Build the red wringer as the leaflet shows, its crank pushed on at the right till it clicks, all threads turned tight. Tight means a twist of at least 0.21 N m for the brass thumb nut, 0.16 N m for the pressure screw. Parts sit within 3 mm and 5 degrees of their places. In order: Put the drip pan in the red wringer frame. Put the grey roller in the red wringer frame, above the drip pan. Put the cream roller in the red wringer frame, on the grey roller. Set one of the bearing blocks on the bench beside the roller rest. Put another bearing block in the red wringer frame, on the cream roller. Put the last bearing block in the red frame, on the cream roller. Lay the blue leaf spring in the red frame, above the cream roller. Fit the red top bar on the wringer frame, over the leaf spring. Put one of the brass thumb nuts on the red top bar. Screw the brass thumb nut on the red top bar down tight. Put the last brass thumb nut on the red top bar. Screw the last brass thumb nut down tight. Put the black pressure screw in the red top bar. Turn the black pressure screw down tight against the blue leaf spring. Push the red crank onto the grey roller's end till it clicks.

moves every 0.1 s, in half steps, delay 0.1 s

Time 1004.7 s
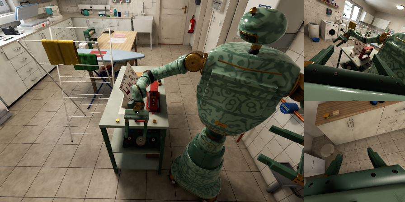C540 R481640347496565424400500505072e495625457 L579587307427507568568490573110e675617301

B523509499
B522509499
B521509500
B520509500
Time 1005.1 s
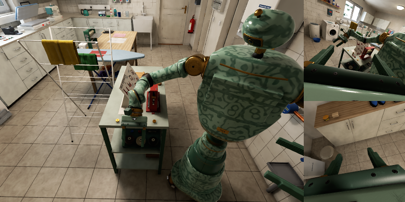C540 R480640336496565424400500505072e493625446 L577587296428507569568490573110e673617290

B519508499
B518507499
B517507499
B516506500
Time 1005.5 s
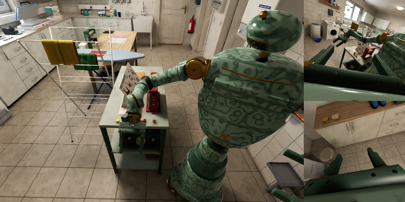C540 R478640328496565424400500505072e492625438 L576587288428507569568490573110e672617281

B515506500
B514506500
B512506499
B511505499
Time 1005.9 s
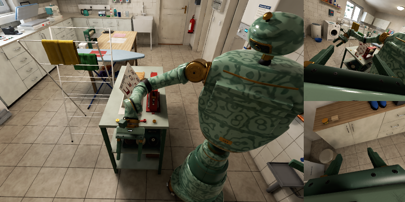C540 R477640321496565424400500506072e491625431 L574587281428507569568490572110e671617274

B510504499
B509503500
B508503500
B507503500
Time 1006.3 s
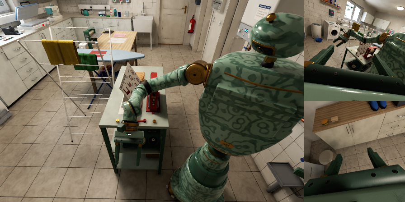C540 R476640316496565424400500506072e490625426 L573587276428507569568490572110e670617270

B505502500
B504501500
R500500503 B503501500
hold
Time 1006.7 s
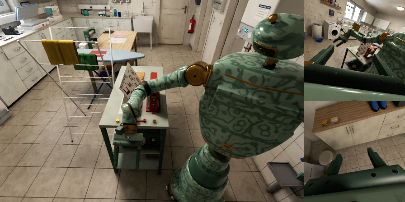C540 R476640314496565424400500506072e490625424 L573587274428507569568490572110e669617267

hold
hold
hold
hold
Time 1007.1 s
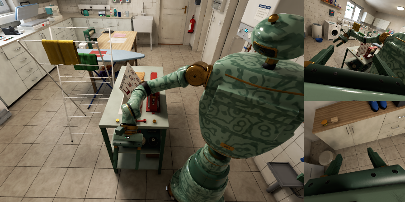C540 R476641313496565424400500506072e490625424 L573587273428507569568490572110e669617267

hold
hold
hold
R489510531506510494478
R476524563511522488500
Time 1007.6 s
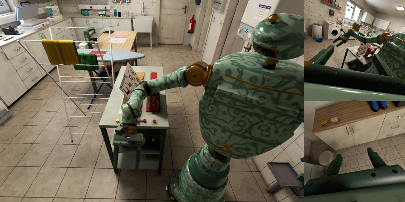C540 R475641314495565424400500506072e490625424 L573587273428507569568490572110e669617267

R467534590517532483500e510466568
R464540604521540478500e517468569
R461544610522546477500e523474566
R461546610525548477500e525486555
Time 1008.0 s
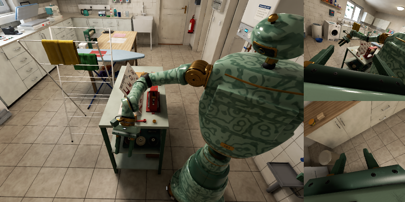C540 R469648333488575435406512532050e492618437 L573587273428507569568490572110e669617267

R461548610526550475500e526494545
R463546611526550475500e525496538
R464546613525550477500
R464546613525548477500
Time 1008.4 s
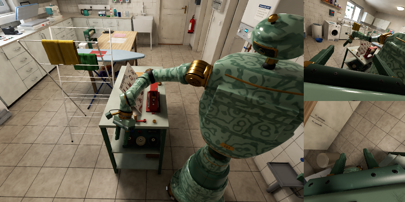C540 R461658356483587454426519565050e498617447 L573587273428507569568490572110e669617267

R466546611524546478500
R466546611524546478500
R466546611522544480500
R467544610522542483500
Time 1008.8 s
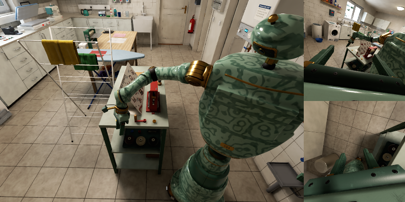C540 R454667379486596474455517588050e503616453 L573587273428507569568490572110e669617267

R467544610522540483500
R468544608519538483500
R468544608517534485500
R468544608517530488500
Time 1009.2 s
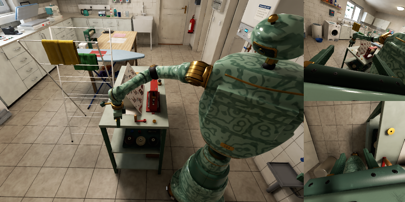C540 R447677402494599491484508598050e505614455 L573587273428507569568490572110e669617267

R468542605514522491500
R468542603510516493500
R470546601506510494500
R471550594
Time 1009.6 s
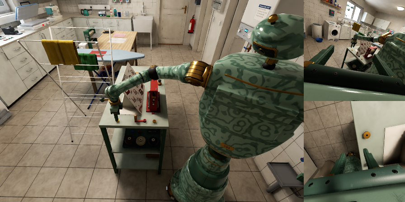C540 R440686424500600499499501600050e505615455 L573587273428507569568490572110e669617267

R476558571
R485558547
R493538524
R499514507
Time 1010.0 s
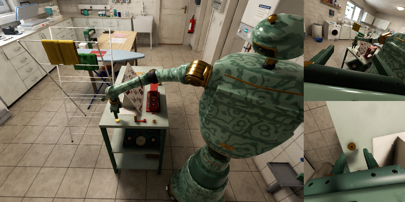C540 R436697438501600500501500600050e504620451 L573587273428507569568490572110e669617267

hold
hold
R500508494500502500500
R497518489500504500500
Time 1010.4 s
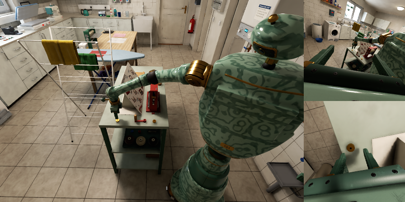C540 R436698439500600500500500600050e504620450 L573587273428507569568490572110e669617267

R497530486501506501500
R497536486
R498538490500502500500
R498534496500502500500
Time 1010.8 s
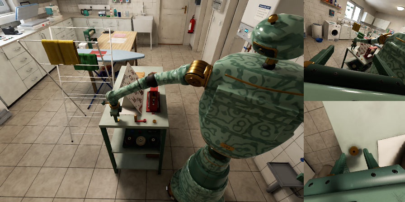C540 R435705436500600500504500600050e502624447 L573587273428507569568490572110e669617267

R500526497
R501518499
hold
hold
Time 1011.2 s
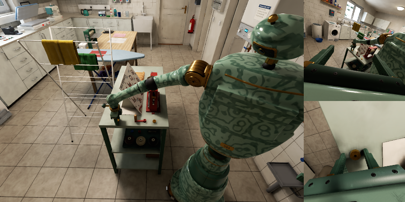C540 R435710436500600501505499600050e501627442 L573587273428507569568490572110e669617267

hold
R500498500500500500460
R500500500500500500460
R500500500500500500460
R500500500500500500490
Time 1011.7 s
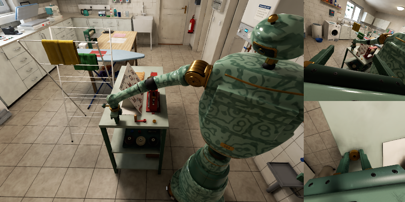C540 R435710436500600501505499600027e501627442 L573587273428507569568490572110e669617267

R499484501500500500490
R500458503500500500490
R500432503
R502414504
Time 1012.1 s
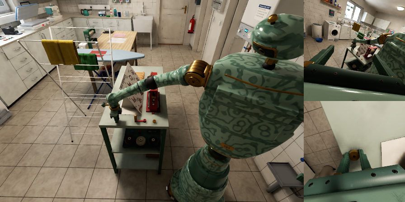C540 R435706436500600501505499600027e502625445 L573587273428507569568490572110e669617267

R500402503
R499398501
R499398501500502500500
R500398503
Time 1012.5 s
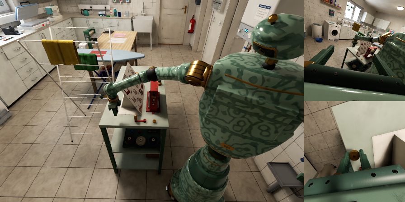C540 R435687436499600501504500600027e503615454 L573587273428507569568490572110e669617267

R500398503
R500398500e499482507
R500400500e499492501
R499400501e493486499
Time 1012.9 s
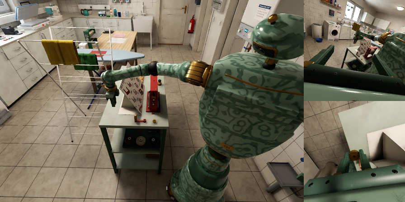C540 R435665435499600500505500600027e505609458 L573587273428507569568490572110e669617267

R499408501e487482496
R499420501e487480496
R500446503
R500476500
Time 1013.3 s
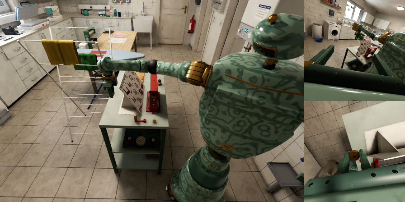C540 R435646436499600501505499600027e503606457 L573587273428507569568490572110e669617267

R500494500
hold
hold
R501496501 L501496501
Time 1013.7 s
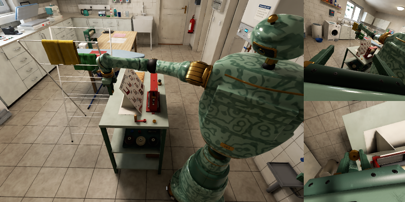C540 R435643436500600501505499600027e502604457 L573587273428507569568490572110e669617267

R501484501e500488500 L501484501e501482501
R500468500e500474500 L501466501e502464504
R500454500e500460500 L501452501e500452503
R501448501e499458501 L501448501e499452501
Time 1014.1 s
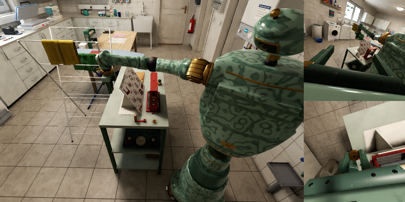C540 R435638436500600501505499600027e502601457 L573582273428507569568490572110e669613267

R501452501e499460501 L500454500e499456501
R501458499e500464500 L500460500e499458504
R501460499e500462500 L500460500e499458504
R500458500e500460500 L501458501e500456503
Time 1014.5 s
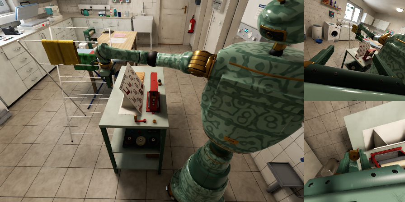C540 R435628436500600501505499600027e502593457 L573572273428507569568490572110e669603267

R500458500e500460500 L501460501e500458503
R500460500e500462500 L501462499e500458503
R500468500e500464500 L500468497e502460504
R500480500e501476499 L500482500e502472504
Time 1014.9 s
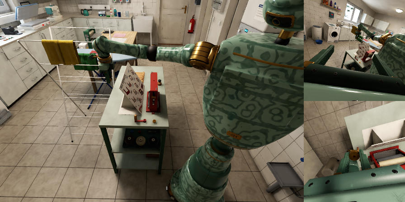C540 R435619436500600501505499600027e502584457 L573564273428507569568490572110e669594268

R500494500
L500500500
hold
hold
